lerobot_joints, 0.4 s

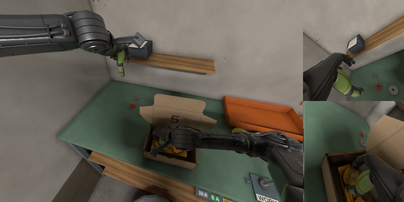R joints 53 40 -82 128 26 -75 62, 376 -60 41, -1 0 -100, 90 44 -1, 50, tips 15 14 124, 24 78 125, 6 79 125, -10 42 56, -22 42 51. L joints 125 34 -106 106 66 -66 75, 557 87 369, 30 -2 -95, -95 9 -30, 75, tips 15 -2 124, 24 -91 125, 6 -92 125, -10 -40 66, -21 -39 60. Torso joints 470. Base. Camera 106 -4 593, 72 -3 -69, -5 -100 0
{"right_j1.pos": 53.4, "right_j2.pos": 40.3, "right_j3.pos": -82.2, "right_j4.pos": 128.4, "right_j5.pos": 26.3, "right_j6.pos": -75.4, "right_j7.pos": 62.3, "right_grip.pos": 52, "right_thumb_x.pos": 14.7, "right_thumb_y.pos": 13.7, "right_thumb_z.pos": 124.3, "right_index_x.pos": 23.6, "right_index_y.pos": 77.5, "right_index_z.pos": 125.2, "right_middle_x.pos": 6.3, "right_middle_y.pos": 79.1, "right_middle_z.pos": 125.3, "right_ring_x.pos": -10.0, "right_ring_y.pos": 42.1, "right_ring_z.pos": 56.4, "right_little_x.pos": -21.7, "right_little_y.pos": 41.6, "right_little_z.pos": 51.1, "left_j1.pos": 125.1, "left_j2.pos": 33.7, "left_j3.pos": -106.2, "left_j4.pos": 106.0, "left_j5.pos": 66.2, "left_j6.pos": -65.6, "left_j7.pos": 75.5, "left_grip.pos": 78, "left_thumb_x.pos": 14.9, "left_thumb_y.pos": -1.6, "left_thumb_z.pos": 124.2, "left_index_x.pos": 24.0, "left_index_y.pos": -91.5, "left_index_z.pos": 125.2, "left_middle_x.pos": 6.3, "left_middle_y.pos": -92.3, "left_middle_z.pos": 124.9, "left_ring_x.pos": -9.7, "left_ring_y.pos": -40.0, "left_ring_z.pos": 66.1, "left_little_x.pos": -20.9, "left_little_y.pos": -38.8, "left_little_z.pos": 59.5, "t1.pos": 470.5, "forward.pos": 0.0, "left.pos": 0.0, "turn_left.pos": 0.0}

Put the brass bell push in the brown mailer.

{"right_j1.pos": 52.3, "right_j2.pos": 40.3, "right_j3.pos": -82.7, "right_j4.pos": 127.5, "right_j5.pos": 24.9, "right_j6.pos": -74.3, "right_j7.pos": 62.3, "right_grip.pos": 36, "right_thumb_x.pos": 16.0, "right_thumb_y.pos": 28.4, "right_thumb_z.pos": 122.4, "right_index_x.pos": 22.8, "right_index_y.pos": 69.9, "right_index_z.pos": 124.2, "right_middle_x.pos": 6.3, "right_middle_y.pos": 71.2, "right_middle_z.pos": 123.9, "right_ring_x.pos": -10.5, "right_ring_y.pos": 41.6, "right_ring_z.pos": 56.9, "right_little_x.pos": -21.1, "right_little_y.pos": 40.8, "right_little_z.pos": 51.8, "left_j1.pos": 125.1, "left_j2.pos": 33.7, "left_j3.pos": -106.3, "left_j4.pos": 106.0, "left_j5.pos": 66.2, "left_j6.pos": -65.6, "left_j7.pos": 75.5, "left_grip.pos": 78, "left_thumb_x.pos": 14.5, "left_thumb_y.pos": -0.9, "left_thumb_z.pos": 124.1, "left_index_x.pos": 24.0, "left_index_y.pos": -91.9, "left_index_z.pos": 125.2, "left_middle_x.pos": 6.3, "left_middle_y.pos": -92.1, "left_middle_z.pos": 124.9, "left_ring_x.pos": -9.8, "left_ring_y.pos": -40.1, "left_ring_z.pos": 65.9, "left_little_x.pos": -20.6, "left_little_y.pos": -38.9, "left_little_z.pos": 59.6, "t1.pos": 470.5, "forward.pos": 0.0, "left.pos": -0.1, "turn_left.pos": 0.0}
